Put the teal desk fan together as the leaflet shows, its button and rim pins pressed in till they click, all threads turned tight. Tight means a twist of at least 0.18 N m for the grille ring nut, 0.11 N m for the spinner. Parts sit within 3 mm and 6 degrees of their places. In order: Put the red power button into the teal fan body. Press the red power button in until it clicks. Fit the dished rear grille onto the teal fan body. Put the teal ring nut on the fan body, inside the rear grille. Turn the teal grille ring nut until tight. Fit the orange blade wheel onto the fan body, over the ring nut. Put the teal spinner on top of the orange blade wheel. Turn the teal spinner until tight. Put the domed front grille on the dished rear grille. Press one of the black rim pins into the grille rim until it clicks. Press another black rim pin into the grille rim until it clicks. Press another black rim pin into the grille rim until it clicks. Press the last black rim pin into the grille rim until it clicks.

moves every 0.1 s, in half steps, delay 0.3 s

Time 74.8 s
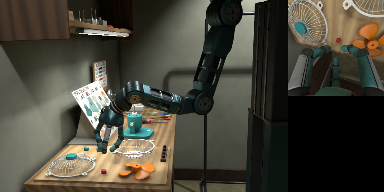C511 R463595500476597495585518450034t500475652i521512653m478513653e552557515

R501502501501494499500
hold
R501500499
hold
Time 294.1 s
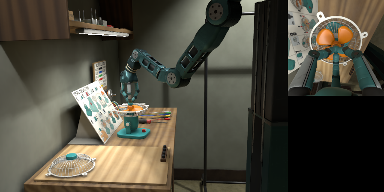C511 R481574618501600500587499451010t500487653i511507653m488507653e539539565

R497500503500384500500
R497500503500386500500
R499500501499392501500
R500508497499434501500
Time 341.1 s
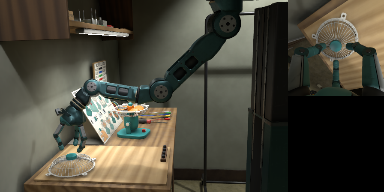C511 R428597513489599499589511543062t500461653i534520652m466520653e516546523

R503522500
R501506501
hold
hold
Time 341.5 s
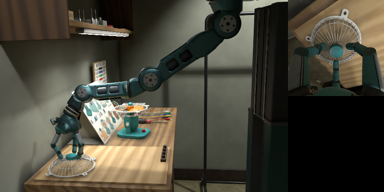C511 R426605513501600499590500543062t500461653i534520652m466520653e507534522

Rt500504500i497498500m504498500
Rt500505500i496498500m505497500
R500502500t500505500i496498500m505497500
Rt500505500i496498500m505497500
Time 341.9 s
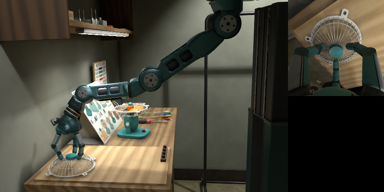C511 R426605513500600499590500543062t500461653i534520652m466520653e507534522

Rt500505500i496498500m505497500
Rt500505500i496498500m505497500
Rt500505500i496498500m505497500
Rt500505500i496498500m505497500
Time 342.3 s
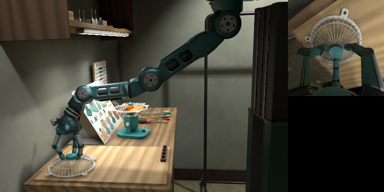C511 R426606513500600499590500543049t500468653i529517652m472516653e507534522

Rt500501500i496498500m505497500
Ri496498500m505497500
Rt500504499i497498499m504498498
Rt500511496i491495496m509495495
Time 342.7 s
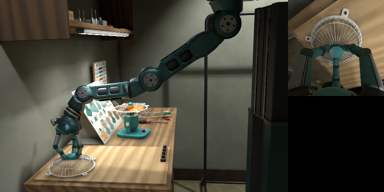C511 R426605513500600499590500543039t500473653i525514652m477513653e507534522

Rt500516494i485491493m515491492
Ri484490493m516491492
Ri485491493
R500500500i485491493
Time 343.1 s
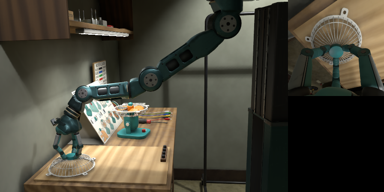C511 R426606513500600499590500543036t500473653i524514652m479512652e507534523

Ri485491493
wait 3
R500502500
hold
R500504500
hold
hold
R500486500i485490493m515490493
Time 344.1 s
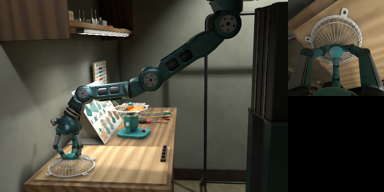C511 R426606513500600499590500543035t500474652i523513652m479512652e507534522

R503464503i486490493m515490493
R509440519500504500500i486490493m515490493
R523426536500508500500i486490493m514490493
R539426560500514500500i486490493m514490493
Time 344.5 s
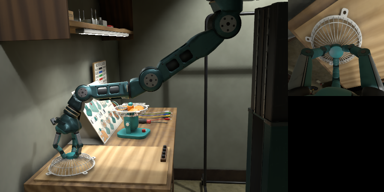C511 R426603513500600499590500543035t500474652i523513652m479512652e507534522

R552434574501518499500i486490493m514490493
R559438582501520499500i486490493m514490493
R563436583500520497500i486489493m514490493
R568434579500522497500i486489493m514490493
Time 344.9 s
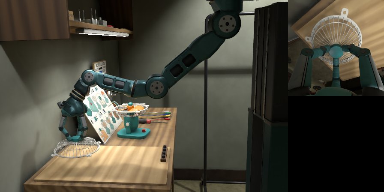C511 R433588523499600500593501536035t500474652i523513652m479512652e513542526

R571434576501522499500i486489493m514490493
R571434576501520499500i486489493m514490493
R571438579500520497500i486489493m514490493
R565444587500516497500i486489493m514490493
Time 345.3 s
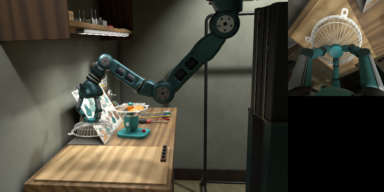C511 R447574540499600500598501521035t500474652i523513652m479512652e520549533

R557450597500512497500i486489493m514490493
R548460608500508497500i486489493m514490493
R538472615i486489493m514490493
R528486619500498500500i486489493m514490493
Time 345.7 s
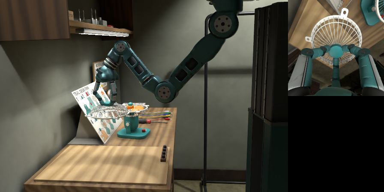C511 R462561558500600500600500508035t500474652i523513652m479512652e524550542

R522498618500492500500i486489493m514490493
R519506618500490500500i486489493m514490493
R518510614500488500500i486489493m514490493
R517512598503490500500i486488493m514490493
